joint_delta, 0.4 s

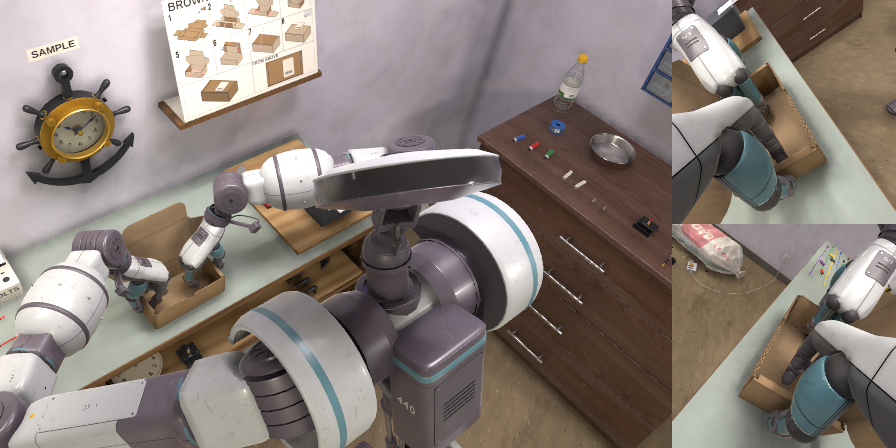R joints 80 34 -86 97 85 -53 -36, 606 22 24, 0 -7 -100, -4 100 -7, 26, tips 21 25 153, 23 87 153, 9 55 78. L joints 69 50 -69 102 82 -66 -45, 606 184 36, 0 20 -98, -3 98 20, 4, tips 22 -41 152, 24 -74 154, 9 -56 81. Torso joints 517. Base. Camera -292 508 1367, 47 -49 -74, -63 -77 11

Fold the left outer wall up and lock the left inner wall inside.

R499494490491488495503485t501513498i501494500m500500500 L445529559478633567372496t503480494i504523492m500500498 T499 B500500500
